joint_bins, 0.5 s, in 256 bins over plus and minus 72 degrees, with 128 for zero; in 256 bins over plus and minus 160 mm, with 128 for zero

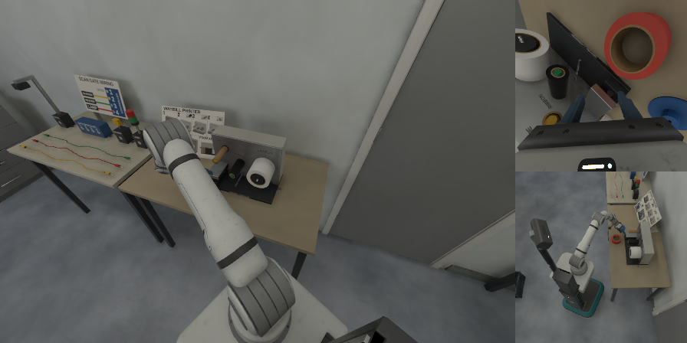R joints 8 59 82 -54 56 -122, 656 -231 125, -11 -66 -74, 42 65 -63, 61. Torso joints 607. Base. Head -46 44. Camera -19 91 842, 50 -52 -70, -72 -69 0

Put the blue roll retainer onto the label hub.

131 138 95 171 133 104 142 128 128 128 128 128 128
